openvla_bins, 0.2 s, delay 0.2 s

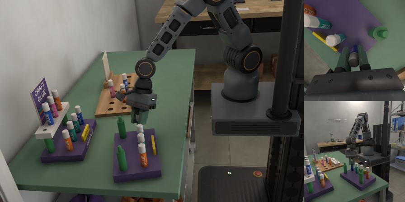R -46 69 1066, -12 97 20, -81 -21 54, 20. Base. Camera 678, -10 -86 -49

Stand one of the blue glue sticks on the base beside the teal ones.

128 131 130 128 128 128 46 128 128 128
